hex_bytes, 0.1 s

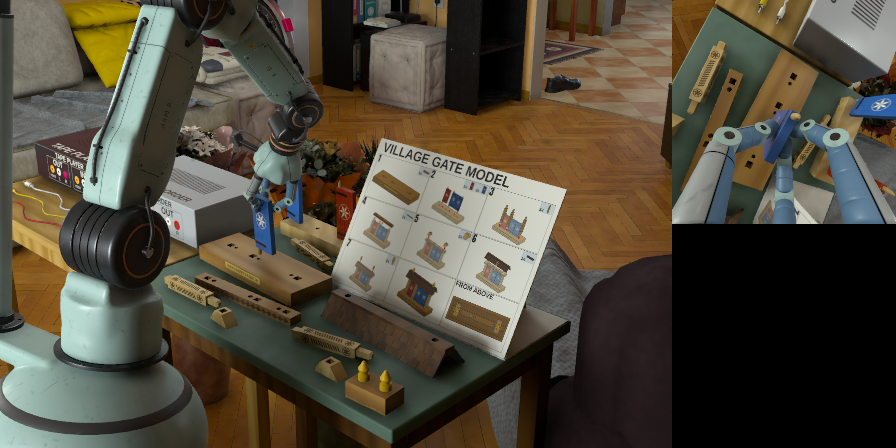R -146 657 1699, -30 89 34, 75 -1 66, 11, tips 0 -16 147, 10 7 145, -9 6 145. Base. Camera 812, 0 38 92, 100 1 0

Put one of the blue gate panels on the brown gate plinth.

7F880581183D7EE7FFFFF800800800800800800800800800800800800
